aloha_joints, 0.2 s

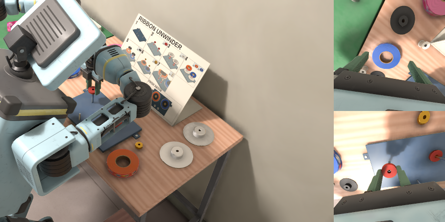R joints 125 3 -90 88 95 -91 81, 457 64 942, 0 0 -100, 7 -100 0, 39. L joints 130 53 -95 95 -83 93 -118, 538 320 960, 0 0 -100, 35 -94 0, 110. Torso joints 379. Base. Camera -331 -908 2054, 58 43 -69, 70 -70 15
[2.260, 0.928, -1.654, 1.654, -1.456, 1.627, -2.065, 1.00, 2.173, 0.051, -1.564, 1.538, 1.666, -1.586, 1.419, 0.36, 0.379, 0.000, 0.000, 0.000]

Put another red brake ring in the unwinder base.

[2.260, 0.928, -1.654, 1.653, -1.456, 1.627, -2.065, 1.00, 2.153, 0.052, -1.576, 1.541, 1.647, -1.572, 1.420, 0.01, 0.379, 0.000, 0.000, 0.000]
